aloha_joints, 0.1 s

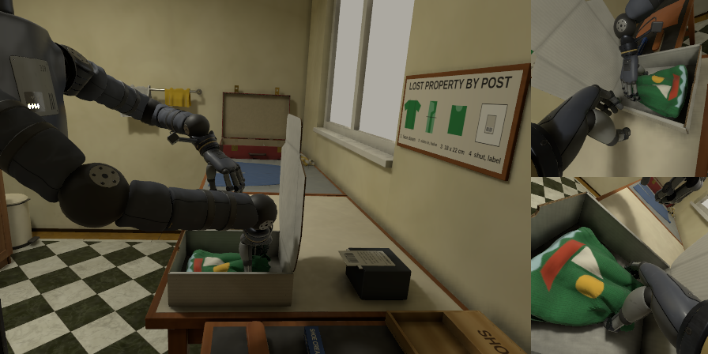R joints 53 9 -66 49 86 -59 -67, 567 16 15, 0 0 -100, -2 100 0, 96, tips 15 -3 123, 20 108 120, 4 110 122, -13 112 119, -28 109 98. L joints 48 59 -66 118 53 -47 19, 490 169 158, 7 -5 -100, -76 65 -9, 39, tips 14 -20 125, 21 -74 125, 4 -74 125, -12 -74 122, -28 -76 110. Torso joints 740. Base. Camera 557 -754 442, 5 97 -23, 100 -4 5
[0.843, 1.035, -1.156, 2.051, 0.931, -0.824, 0.333, 0.40, 0.014, -0.020, 0.125, 0.021, -0.074, 0.125, 0.004, -0.074, 0.125, -0.012, -0.074, 0.122, -0.028, -0.076, 0.110, 0.921, 0.150, -1.160, 0.862, 1.504, -1.036, -1.173, 1.00, 0.015, -0.003, 0.123, 0.020, 0.108, 0.120, 0.004, 0.110, 0.122, -0.013, 0.112, 0.119, -0.028, 0.109, 0.098, 0.740, 0.000, 0.000, 0.000]

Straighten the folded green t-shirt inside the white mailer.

[0.845, 1.033, -1.156, 2.050, 0.932, -0.826, 0.332, 0.40, 0.015, -0.020, 0.125, 0.021, -0.074, 0.125, 0.004, -0.074, 0.125, -0.012, -0.074, 0.122, -0.028, -0.076, 0.110, 0.917, 0.146, -1.158, 0.851, 1.508, -1.034, -1.185, 1.00, 0.014, -0.020, 0.118, 0.021, 0.116, 0.118, 0.004, 0.116, 0.120, -0.013, 0.117, 0.116, -0.028, 0.113, 0.095, 0.739, 0.000, 0.000, 0.000]
